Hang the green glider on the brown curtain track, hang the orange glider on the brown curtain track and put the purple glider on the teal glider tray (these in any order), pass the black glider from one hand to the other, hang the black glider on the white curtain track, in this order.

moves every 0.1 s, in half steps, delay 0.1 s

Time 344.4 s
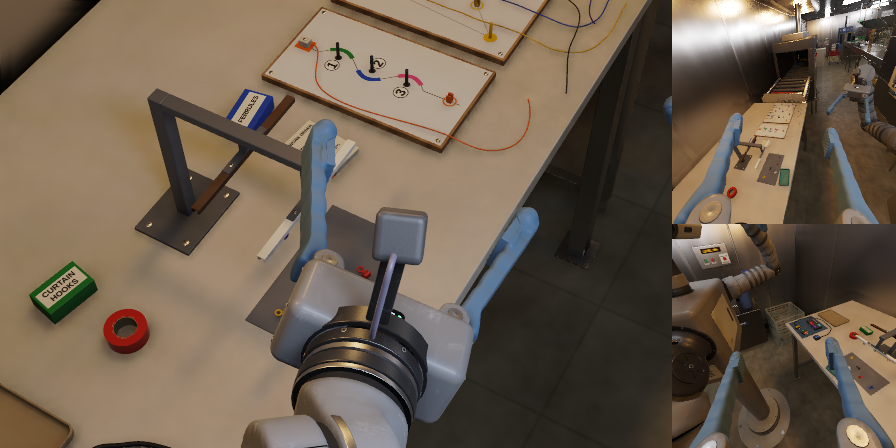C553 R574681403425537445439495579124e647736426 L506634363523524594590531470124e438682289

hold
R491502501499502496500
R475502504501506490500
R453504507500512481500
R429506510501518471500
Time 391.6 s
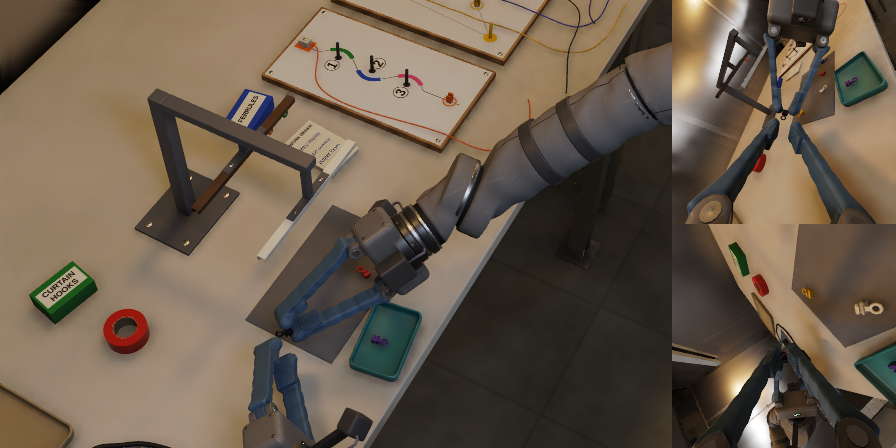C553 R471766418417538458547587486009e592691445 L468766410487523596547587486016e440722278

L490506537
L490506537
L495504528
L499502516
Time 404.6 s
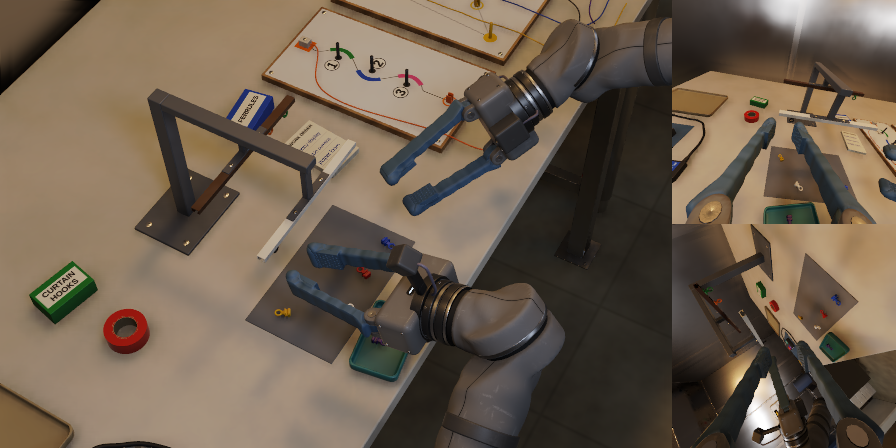C553 R505751455418538458547587486040e624690445 L479742421418526551552500585045e504765320

L506488487
hold
hold
hold
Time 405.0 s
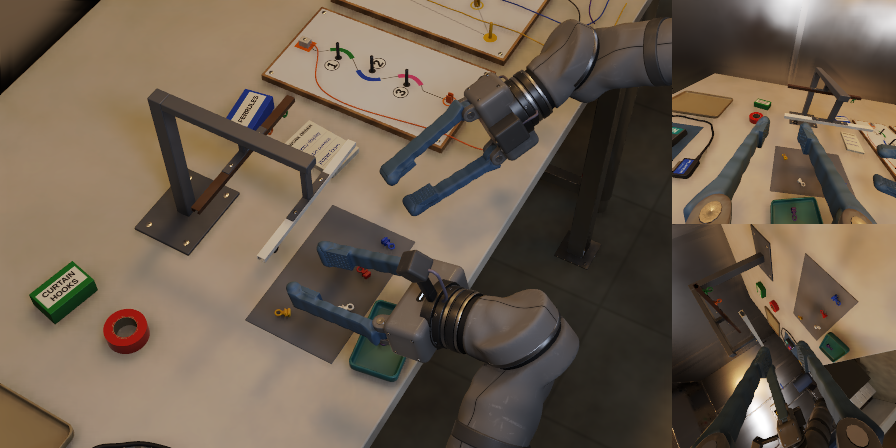C553 R505751455418538458547587486040e624690445 L480741419417526550552500585045e505765320

hold
hold
hold
hold
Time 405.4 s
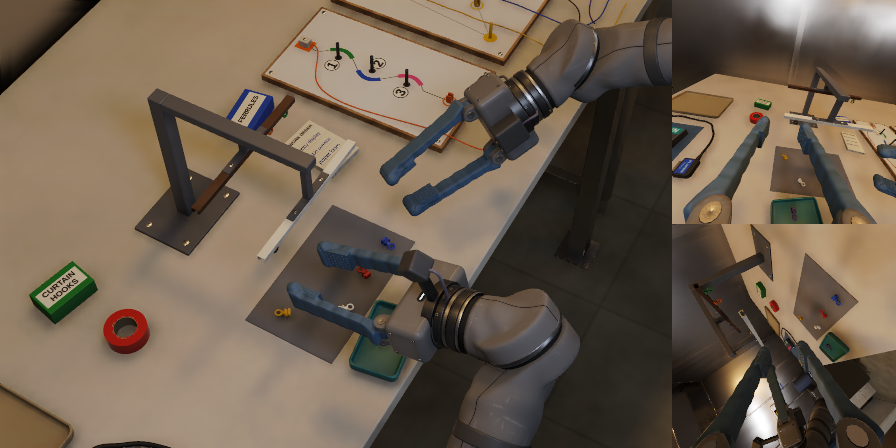C553 R505751455418538458547587486040e625690445 L480741419417525550552500586045e505765320

hold
hold
hold
hold
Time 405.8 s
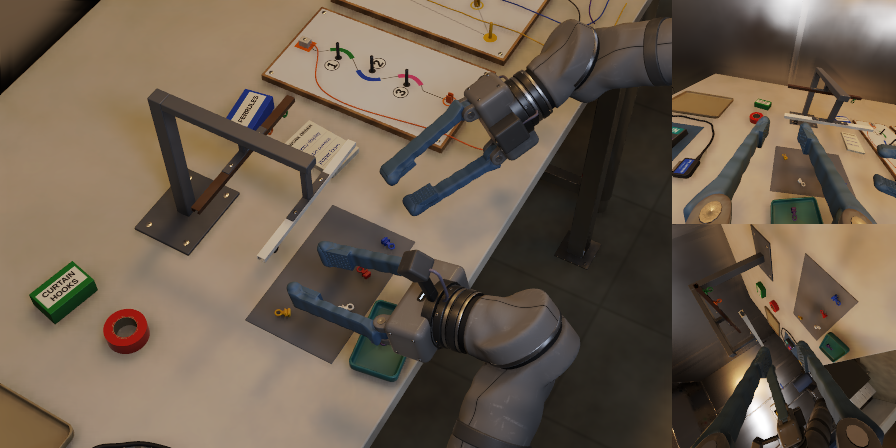C553 R505751455418538458547587486040e625690445 L480741419417525550552500586045e505765320

done
